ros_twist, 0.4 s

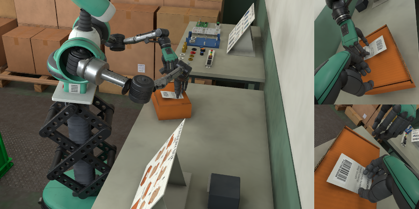R 491 36 100, -1 1 -100, 3 100 1, 34, tips 15 23 125, 21 72 126, 4 70 125, -12 70 121, -27 73 109. L 444 177 157, 2 -1 -100, -38 93 -1, 19, tips 15 -30 124, 21 -64 125, 4 -64 125, -12 -64 122, -27 -66 110. Base. Camera 319 -1659 993, 3 87 -49, 100 -3 2

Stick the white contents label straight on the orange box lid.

right_twist: {linear: {x: 0.000, y: 0.000, z: 0.000}, angular: {x: 0.00, y: 0.00, z: 0.00}}
right_gripper: {position: 0.030}
right_thumb: {thumb_x: 0.001, thumb_y: 0.000, thumb_z: -0.001}
right_index: {index_x: 0.001, index_y: -0.007, index_z: -0.002}
right_middle: {middle_x: 0.000, middle_y: 0.000, middle_z: 0.000}
right_ring: {ring_x: 0.000, ring_y: 0.000, ring_z: 0.000}
right_little: {little_x: 0.000, little_y: 0.000, little_z: 0.000}
left_twist: {linear: {x: 0.001, y: -0.016, z: -0.110}, angular: {x: 0.05, y: 0.03, z: -0.12}}
left_gripper: {position: 0.019}
left_thumb: {thumb_x: 0.000, thumb_y: 0.000, thumb_z: 0.000}
left_index: {index_x: 0.000, index_y: 0.000, index_z: 0.000}
left_middle: {middle_x: 0.000, middle_y: 0.000, middle_z: 0.000}
left_ring: {ring_x: 0.000, ring_y: 0.000, ring_z: 0.000}
left_little: {little_x: 0.000, little_y: 0.000, little_z: 0.000}
cmd_vel: {linear: {x: 0.000, y: 0.000}, angular: {z: 0.000}}
